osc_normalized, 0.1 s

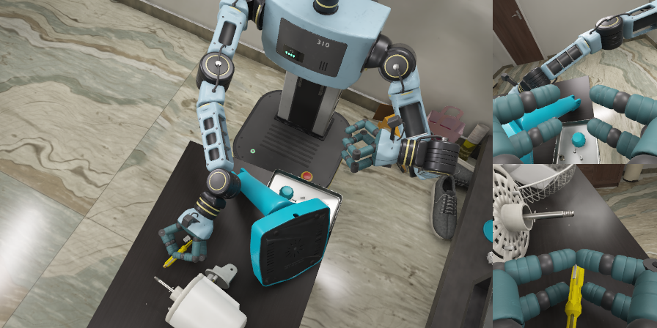R 789 -47 47, 88 -15 -45, -17 -98 0, 0, tips 19 -6 109, 19 8 108, -19 13 108, -19 -13 109. L 416 191 250, 16 -96 -22, -95 -10 -28, 23, tips 19 20 109, 19 -20 109, -19 -20 109, -19 20 109. Camera 1023 210 1157, -44 -17 -88, -46 89 5

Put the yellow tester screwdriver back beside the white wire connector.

[-0.003, -0.004, 0.001, 0.000, 0.000, 0.000, 1.00, 0.000, 0.000, 0.000, 0.000, 0.000, 0.000, 0.000, 0.000, 0.000, 0.000, 0.000, 0.000, 0.000, -0.004, 0.001, 0.000, 0.000, 0.000, 0.59, 0.000, 0.000, 0.000, 0.000, 0.000, 0.000, 0.000, 0.000, 0.000, 0.000, 0.000, 0.000]
